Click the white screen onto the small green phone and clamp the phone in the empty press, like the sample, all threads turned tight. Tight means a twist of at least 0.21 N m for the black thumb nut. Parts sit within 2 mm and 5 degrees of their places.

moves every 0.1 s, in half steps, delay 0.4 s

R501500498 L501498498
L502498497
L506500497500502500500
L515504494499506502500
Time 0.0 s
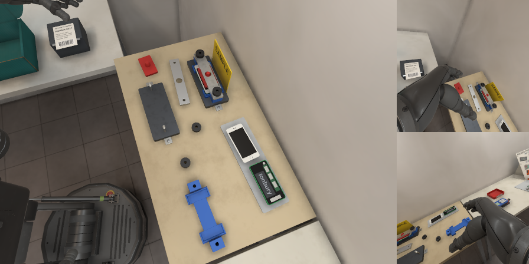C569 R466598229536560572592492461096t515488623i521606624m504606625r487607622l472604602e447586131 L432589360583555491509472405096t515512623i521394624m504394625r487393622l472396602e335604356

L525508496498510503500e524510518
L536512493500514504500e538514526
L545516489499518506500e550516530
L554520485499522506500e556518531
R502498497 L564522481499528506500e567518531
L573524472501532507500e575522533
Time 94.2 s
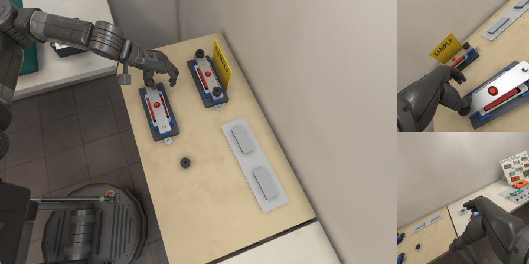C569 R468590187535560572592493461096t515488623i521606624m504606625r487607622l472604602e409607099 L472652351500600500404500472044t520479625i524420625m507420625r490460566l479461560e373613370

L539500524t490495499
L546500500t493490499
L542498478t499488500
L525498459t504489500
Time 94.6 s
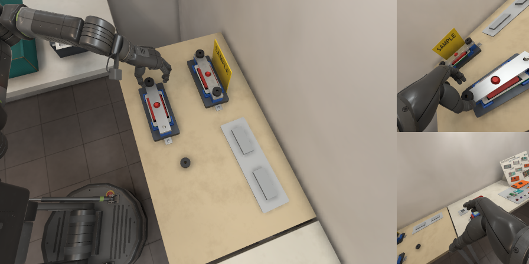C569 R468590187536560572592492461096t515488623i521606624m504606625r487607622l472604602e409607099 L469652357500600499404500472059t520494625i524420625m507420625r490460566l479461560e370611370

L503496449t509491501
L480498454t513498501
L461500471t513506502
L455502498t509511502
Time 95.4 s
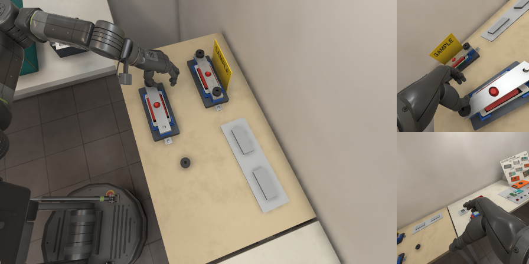C569 R469590187535560572592493461096t515488623i521606624m504606625r487607622l472604602e409607099 L474652351500600500404500472039t517474623i524420625m507420625r490460566l479461560e375613370

L538500526t491498500
L547498501t492491500
L544498479t496485500
L527498460t502483500
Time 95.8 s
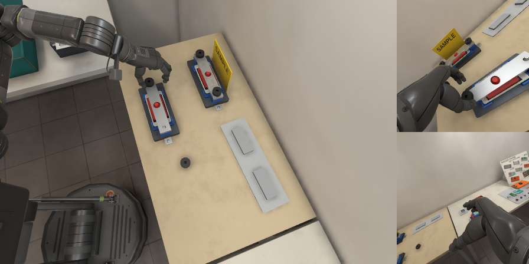C569 R468590187536560572592492461096t515488623i521606624m504606625r487607622l472604602e409607099 L468652356500600499404500472057t524492625i524420625m507420625r490460566l479461560e369612370

L508498449t510484501
L482500451t515491501
L462502465t516501502
L455502495t512509502
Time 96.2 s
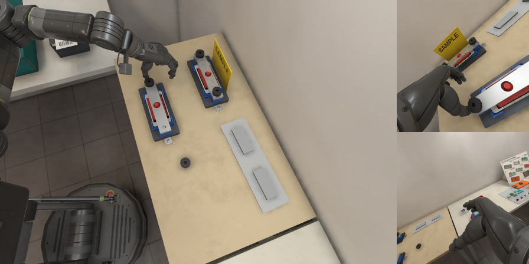C569 R468590188535560572592492461096t515488623i521606624m504606625r487607622l472604602e409607099 L474652359500600500404500472061t504496623i524420625m507420625r490460566l479461560e375614370

L459502521t506512502
L478500540t501512502
L498502545t496511501
L523502540t494507500
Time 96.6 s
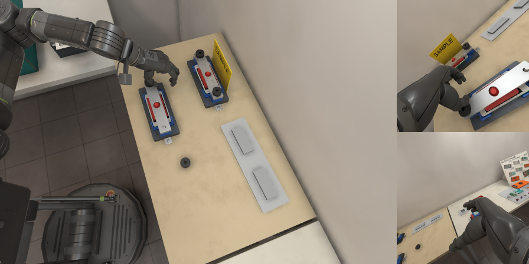C569 R469590187535560572592493461096t515488623i521606624m504606625r487607622l472604602e408607099 L474652351500600500404500473037t516473623i524420625m507420625r490460566l479461560e375614370

L538502526t492499500
L545500505t492491500
L546498484t491483500
L536500465t494477500
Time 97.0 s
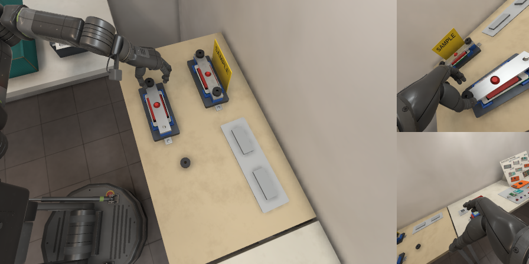C569 R468590187536560572592492461096t515488623i521606624m504606625r487607622l472604602e409607099 L469652357500600499404500472059t527494624i524420625m507420625r490460566l479461560e370612370

L517500450t505476500
L489498450t515479501
L466498463t520490501
L456500489t518503502
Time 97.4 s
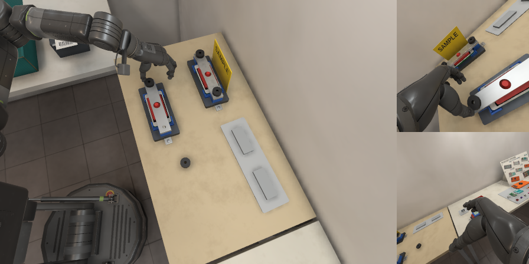C569 R467590188536560572592492461096t515488623i521606624m504606625r487607622l472604602e409607099 L474653359499600500404499472064t503500623i524420625m507420625r490460566l479461560e376614370

L458502513t511509502
L472502521t505514503
L485502515t498516503
Lt495516502
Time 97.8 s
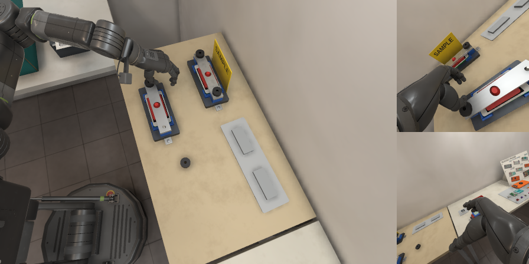C569 R469590187535560572592493461096t515488623i521606624m504606625r487607622l472604602e408607099 L473652351500600500404500473033t515469621i524420625m507420625r490460566l479461560e373613370

Lt490512501
Lt491508500
Lt491502500
Lt496497500
